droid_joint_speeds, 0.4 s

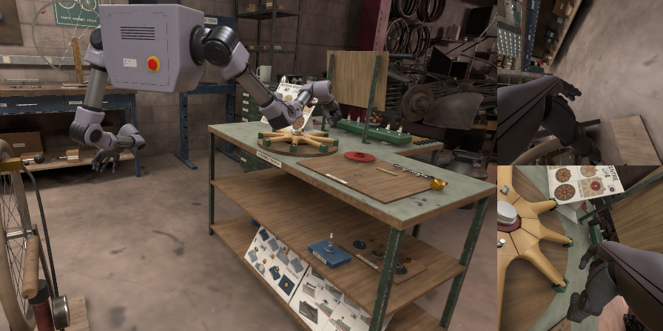R joints 31 31 76 17 -66 -20, 616 -571 920, 5 -39 -92, 100 8 2, 29, tips 15 16 111, 24 76 110, 5 43 74, -11 40 66, -27 38 59. L joints -20 12 95 -24 -95 69, 188 445 667, -52 1 -85, -22 -97 12, 96, tips 15 12 123, 26 -105 124, 5 -106 125, -16 -106 122, -40 -102 103. Torso joints 433. Base. Camera -958 -661 1232, 90 29 -33, 32 -95 4

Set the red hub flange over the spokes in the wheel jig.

[-0.05, 0.11, -0.02, -0.17, -0.13, 0.69, 0.68, 0.000, 0.000, 0.000, 0.000, 0.000, 0.000, 0.000, 0.000, 0.000, 0.000, 0.000, 0.000, 0.000, 0.000, 0.000, 0.00, 0.00, 0.00, 0.00, 0.00, 0.00, 0.00, 0.000, 0.000, 0.000, 0.000, 0.000, 0.000, 0.000, 0.000, 0.000, 0.000, 0.000, 0.000, 0.000, 0.000, 0.000, 0.000, 0.000, 0.000, 0.000]
